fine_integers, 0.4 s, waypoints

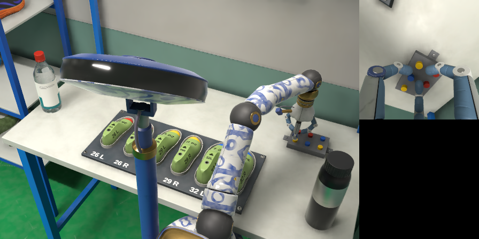R 620 -123 63, -1 0 -100, 100 -1 -1, 30, tips 0 -23 133, 20 11 133, -20 11 132. Base. Camera -655 -213 1156, 69 32 -65, 42 -91 1
61965,-12291,6315,-22247,-22101,74,2994,0,-2323,13282,1993,1109,13289,-1989,1129,13237,0,0,0

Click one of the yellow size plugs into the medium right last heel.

61935,-12138,4499,-22252,-22106,87,3012,0,-2305,13278,2005,1164,13347,-2027,1096,13267,0,-102,0
